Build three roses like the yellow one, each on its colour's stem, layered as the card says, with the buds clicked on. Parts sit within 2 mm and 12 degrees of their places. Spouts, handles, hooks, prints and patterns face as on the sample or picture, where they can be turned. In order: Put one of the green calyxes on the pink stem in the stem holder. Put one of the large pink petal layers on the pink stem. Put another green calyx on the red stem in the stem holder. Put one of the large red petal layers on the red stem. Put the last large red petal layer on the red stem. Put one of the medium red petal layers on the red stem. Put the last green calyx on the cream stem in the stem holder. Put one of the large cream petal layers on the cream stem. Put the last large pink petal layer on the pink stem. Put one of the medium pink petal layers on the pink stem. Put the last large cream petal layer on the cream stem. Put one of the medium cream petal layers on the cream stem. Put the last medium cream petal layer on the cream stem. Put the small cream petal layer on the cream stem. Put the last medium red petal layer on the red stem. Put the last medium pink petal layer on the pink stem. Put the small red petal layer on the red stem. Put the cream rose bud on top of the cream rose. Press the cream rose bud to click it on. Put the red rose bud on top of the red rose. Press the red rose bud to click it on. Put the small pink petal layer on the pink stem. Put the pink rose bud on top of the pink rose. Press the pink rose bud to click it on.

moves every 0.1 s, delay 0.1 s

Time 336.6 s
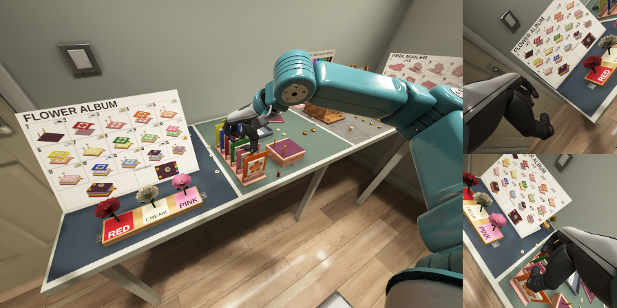C540 R510570341500600499431501572021t516521607i517572607m506543574e596536317 L384564274500600500526500403024t516481606i517426608m506457574e376533180 E472540

R550506519501507500500e535505471
R549511519501507499500
R544519517500506500500
R538530515500505500500
R529541511500504500500
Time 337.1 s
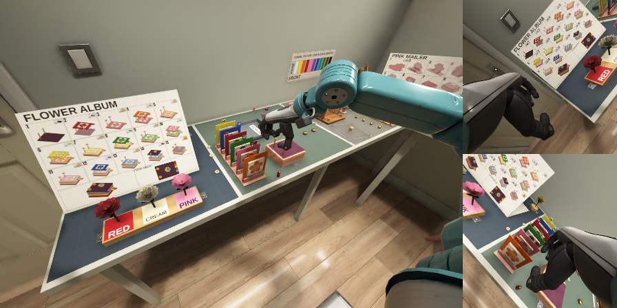C540 R535577350500600499440500580021t516521607i517572607m506543574e614539302 L384565274500600500526500403024t516481606i517426608m506457574e376533180 E472540

R520547508500503500500
R514547505
R511541504501501500500
R508531503501501500500
R505522502500501500500
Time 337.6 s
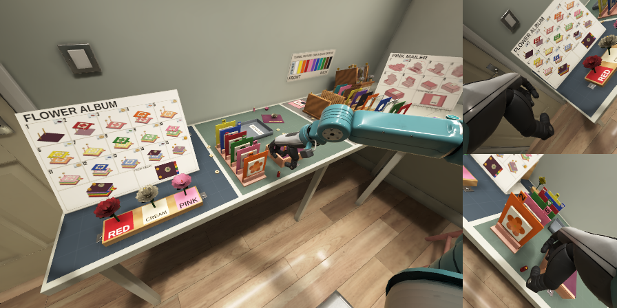C540 R544599354500600500443500582021t516521607i517572607m506543574e619542295 L384564274500600500526500403024t516481606i517426608m506457574e376533180 E472540

R503513501
hold
hold
R500500500
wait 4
R499507501t500502499i500495500
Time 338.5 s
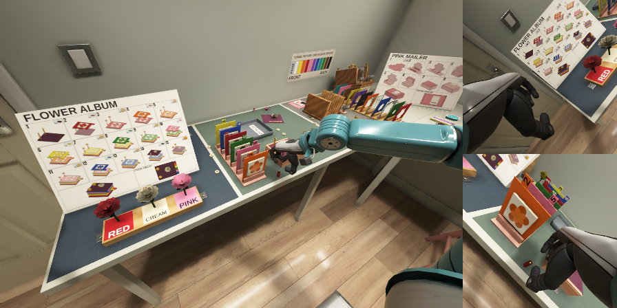C540 R545604354500600500443500582021t516521607i517572607m506543574e619543295 L384564274500600500526500403024t516481606i517426608m506457574e376533181 E472540

R498515501500501499500
R498518500t501504500i501495500
R499516500
R500512500t501503500
R501509500t500503500
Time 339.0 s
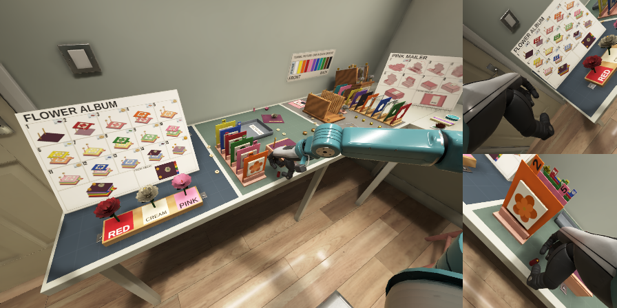C540 R545611354501600500444501583015t517525606i518567607m506543574e618544296 L384564274500600500526500403024t516481606i517426608m506457574e376533181 E472540

Rt499500500
Rt500499500i500498500m500500499
R500500500t500501500i499500500m500500501
Rt501501500i500499500m500500499
Ri500501500m500500501
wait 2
Rt500505500i500495500
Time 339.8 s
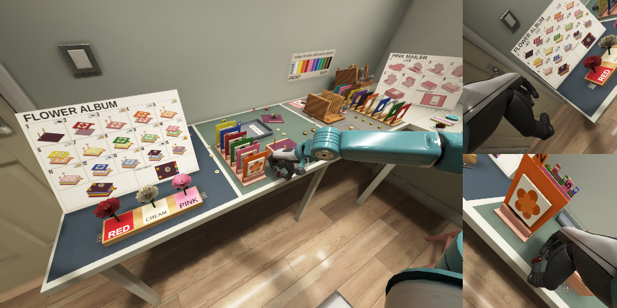C540 R545613355501600500444501583012t518527606i518566608m506543575e618544297 L384564274500600500526500403024t516481606i517426608m506457574e376533181 E472540

Ri500495500
hold
Ri501495500
Rt500501500i501495500
Rt500501500i501495500
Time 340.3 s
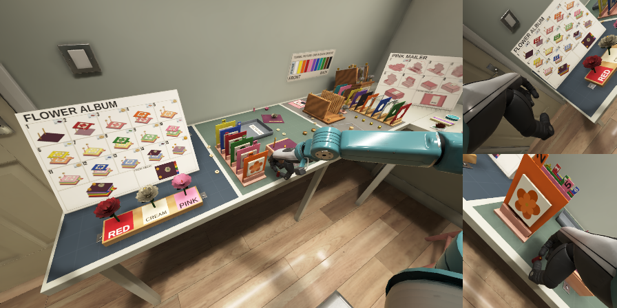C540 R545613355501600500444501583004t518532607i518560608m506543575e618544297 L384564274500600500526500403024t516481606i517426608m506457574e376533181 E472540

Rt500503500
hold
Rt500500499m500500499
Rt500501498i500497498m500500497
R500498500t500502498i500496498
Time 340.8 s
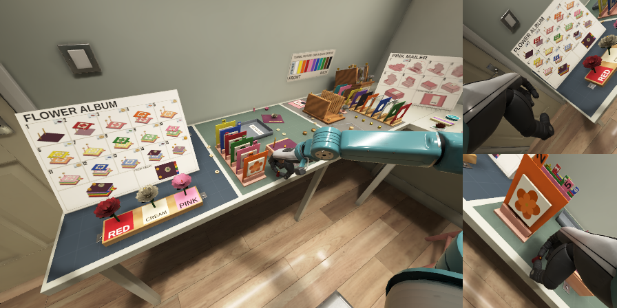C540 R545613355501600500444501583002t518533606i519557608m506543574e618544297 L384564274500600500526500403024t516481606i517426608m506457574e376533181 E472540

R500495500m500500497
R500491500m500500497
R500488500t501503499i501496499m500500497
R499484500m500500497
R497480498500499500500m500500497
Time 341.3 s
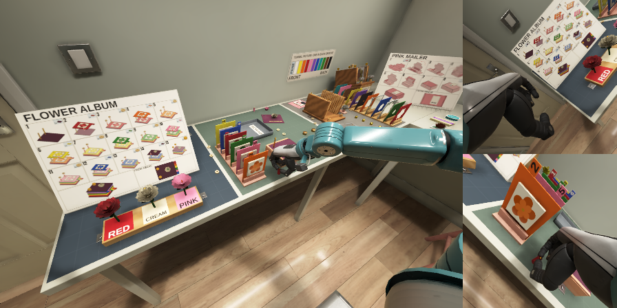C540 R545609355501600500444501583001t518534606i519556608m506544569e618544296 L384564274500600500526500403024t516481606i517426608m506457574e376533181 E472540

R494470496
R491458495500498500500t500503499m500500497
R488450494500498500500
R486447492500498500500
R480452489500496500500
